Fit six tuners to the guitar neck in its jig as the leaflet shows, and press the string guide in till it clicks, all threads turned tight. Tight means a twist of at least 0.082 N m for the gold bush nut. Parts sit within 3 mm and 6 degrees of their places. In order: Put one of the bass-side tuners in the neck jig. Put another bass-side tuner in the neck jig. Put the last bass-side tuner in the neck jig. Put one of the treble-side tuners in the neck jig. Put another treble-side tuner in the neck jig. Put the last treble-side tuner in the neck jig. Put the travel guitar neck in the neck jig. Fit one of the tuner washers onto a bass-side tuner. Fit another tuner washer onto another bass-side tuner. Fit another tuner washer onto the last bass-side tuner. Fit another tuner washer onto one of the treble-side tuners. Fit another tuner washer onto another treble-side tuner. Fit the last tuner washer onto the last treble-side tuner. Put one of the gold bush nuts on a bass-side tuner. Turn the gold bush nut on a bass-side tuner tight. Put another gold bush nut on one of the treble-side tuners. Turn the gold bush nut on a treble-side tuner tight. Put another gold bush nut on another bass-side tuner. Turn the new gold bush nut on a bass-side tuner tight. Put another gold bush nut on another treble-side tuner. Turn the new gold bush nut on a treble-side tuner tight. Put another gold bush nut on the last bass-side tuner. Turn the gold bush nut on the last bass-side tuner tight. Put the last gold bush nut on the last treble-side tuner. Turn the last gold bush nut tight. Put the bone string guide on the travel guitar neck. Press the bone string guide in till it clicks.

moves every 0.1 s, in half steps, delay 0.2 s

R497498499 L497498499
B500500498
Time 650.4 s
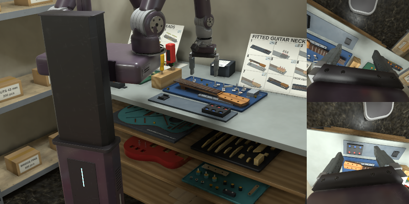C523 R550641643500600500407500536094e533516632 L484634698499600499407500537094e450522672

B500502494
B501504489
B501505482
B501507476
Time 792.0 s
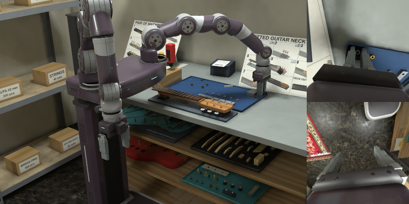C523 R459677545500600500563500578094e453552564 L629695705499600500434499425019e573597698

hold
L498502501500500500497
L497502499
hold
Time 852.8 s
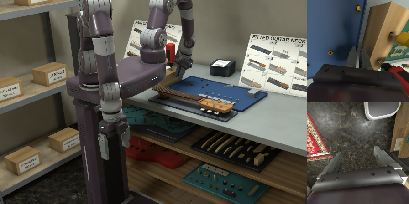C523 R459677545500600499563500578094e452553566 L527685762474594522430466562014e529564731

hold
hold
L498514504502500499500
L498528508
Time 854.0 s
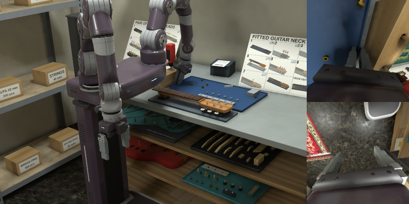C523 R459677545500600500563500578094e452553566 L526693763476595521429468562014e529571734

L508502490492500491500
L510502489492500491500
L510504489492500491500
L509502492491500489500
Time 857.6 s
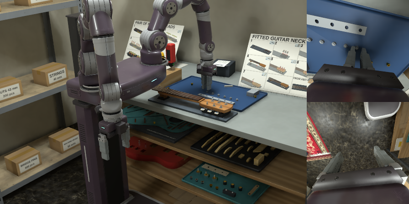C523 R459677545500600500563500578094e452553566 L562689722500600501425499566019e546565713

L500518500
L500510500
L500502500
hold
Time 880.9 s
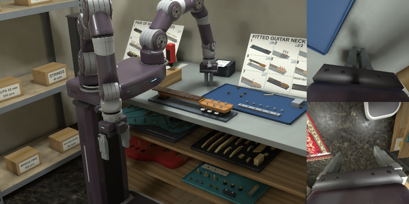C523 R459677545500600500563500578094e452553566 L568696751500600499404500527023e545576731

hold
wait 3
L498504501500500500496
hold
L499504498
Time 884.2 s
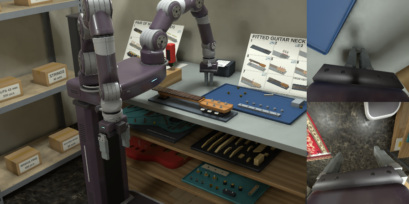C523 R459677545500600500563500578094e452553566 L568694751500600499404500526015e544575730

L500488500
L500496500
hold
hold
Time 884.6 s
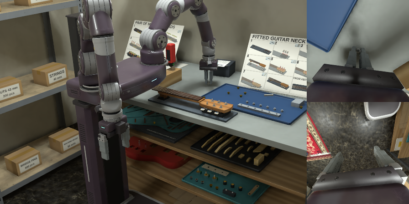C523 R459677545500600500563500578094e452553566 L568692751500600499404500526015e544573730

L500496493
L505492485
L511494479
L514496473
L515498470
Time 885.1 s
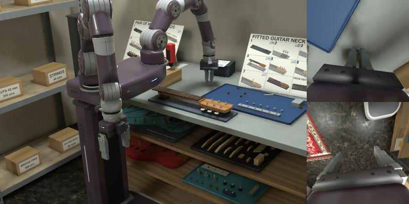C523 R459677545500600500563500578094e452553566 L569691749500600499404500526015e544572728

L514498473
L514500473
L516500472
L516498472
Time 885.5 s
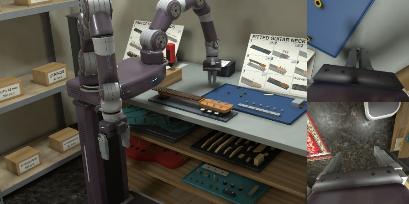C523 R459677545500600500563500578094e452553566 L573691743500600499404500526015e547571724

L516498472
L514498473
L514498473
L514498473
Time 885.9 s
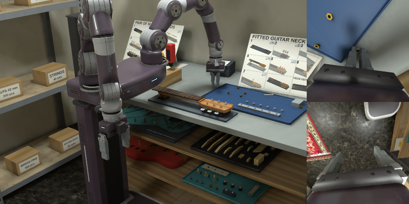C523 R459677545500600500563500578094e452553566 L576691737500600499404500526015e550571720

L515498470
L515498470
L514498473
L514500473
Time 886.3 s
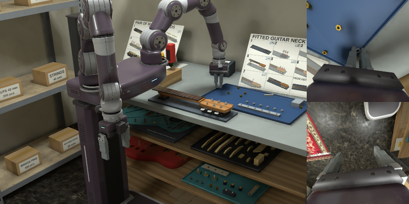C523 R459677545500600500563500578094e452553566 L580691731500600500404500526015e552571716

L514500473
L516498472
L514498473
L514498473
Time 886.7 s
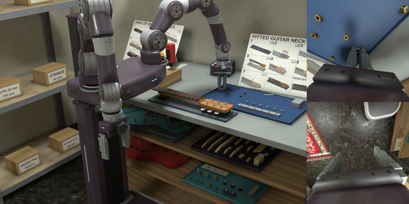C523 R459677545500600500563500578094e452553566 L583691725500600500404500526015e554572712

L514498473
L514498473
L513498471
L515498470
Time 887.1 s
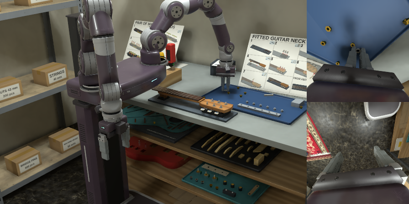C523 R459677545500600500563500578094e452553566 L587691719500600500404500526015e556572708

L516498472
L514498473
L514498473
L514498473
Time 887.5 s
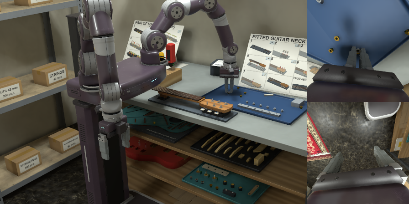C523 R459677545500600500563500578094e452553566 L590691713500600500404500526015e558572703

L514498473
L514498473
L514498473
L514498473
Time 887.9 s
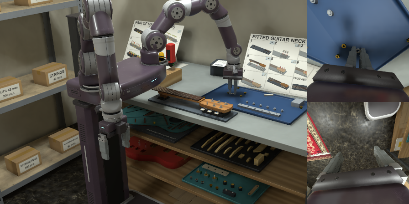C523 R459677545500600500563500578094e452553566 L594691707499600500404500526015e560573699

L514498473
L514498473
L514498473
L513498471
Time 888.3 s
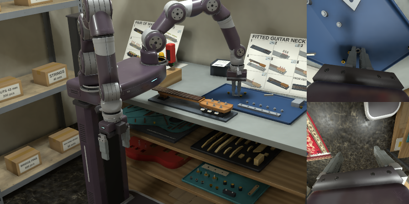C523 R459677545500600500563500578094e452553566 L597691701500600500404500526015e561574695

L514498473
L514498473
L514498473
L514498473
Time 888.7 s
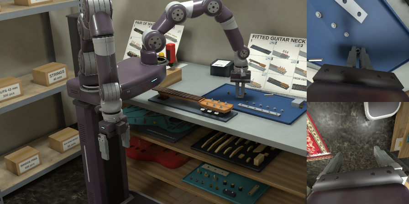C523 R459677545500600500563500578094e452553566 L601691695500600500404500526015e563575691

L514498473
L514498473
L514498473
L513498476
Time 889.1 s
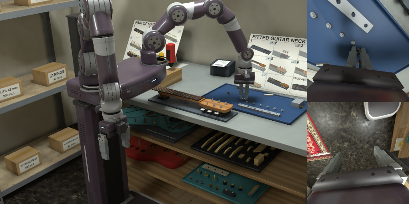C523 R459677545500600500563500578094e452553566 L604691688499600500404500526015e564577688

L509498480
L506498490
L501498497497500499500
hold
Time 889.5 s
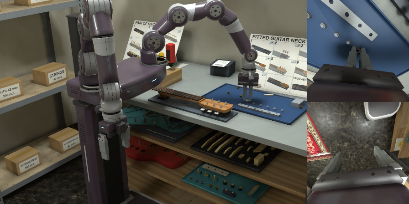C523 R459677545500600500563500578094e452553566 L607691684500600500404500526015e565578685

hold
hold
hold
hold
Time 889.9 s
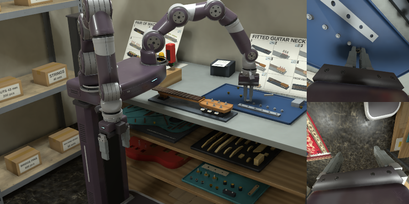C523 R459677545500600500563500578094e452553566 L607691684500600499404500526015e565578685

L497498502
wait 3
L497496502
L495496503
L495498503
hold
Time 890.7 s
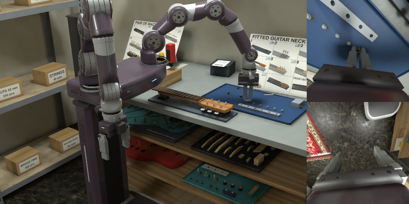C523 R459677545500600500563500578094e452553566 L607691684500600499404500526015e564578686

L498500501
L498504501
L498506501
L498506501
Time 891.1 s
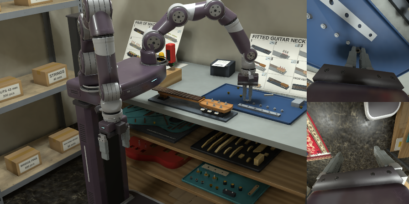C523 R459677545500600500563500578094e452553566 L606691684500600499404500526015e565578686

L499504498
L499504498
L498502501
hold
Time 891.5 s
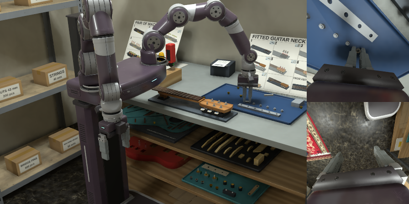C523 R459677545500600500563500578094e452553566 L606693684500600499404500526015e565579686

hold
L498498501500500500495
hold
hold
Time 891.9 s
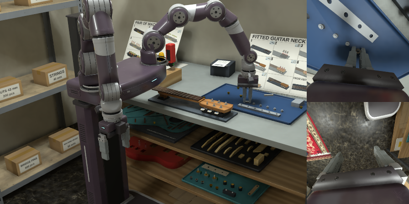C523 R459677545500600500563500578094e452553566 L606693684500600499404500526015e565579686

hold
L497494499
L497472499
L498446501
L498428501
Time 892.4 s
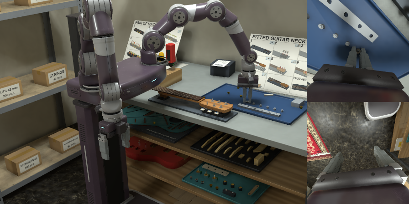C523 R460677545500600500563500578094e452553566 L606692684500600499404500526014e564577686

L497426499501500502500
L497440499
L498460501
L498478501
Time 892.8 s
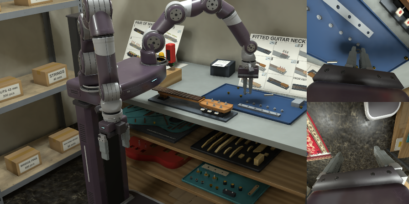C523 R459677545500600500563500578094e452553566 L606678684500600499404500526014e559568686

hold
hold
hold
B496500500
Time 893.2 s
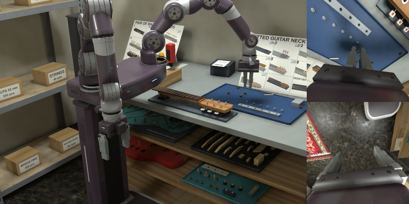C523 R459677545500600500563500578094e452553566 L606674684499600499404500526014e558566686

B484500500
B468500499
L492494507 B455500498
B451501498
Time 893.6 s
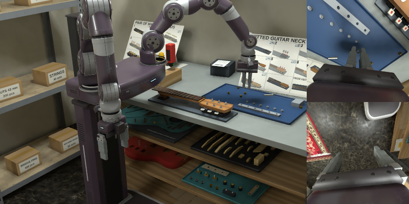C523 R455677549499600500563500578094e447553570 L602675687499600500404499527014e553566690

B455501499
B467500500
B484500500
hold
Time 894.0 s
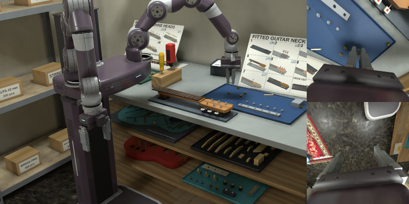C523 R438676562501600499563500578094e432553582 L586674701500600498404500527014e539566701

hold
hold
hold
hold
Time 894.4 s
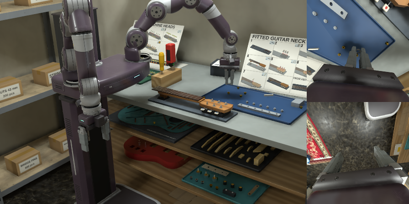C523 R439677561500600500563500578094e432553582 L587675699499600499404499527014e538566702

hold
hold
hold
hold
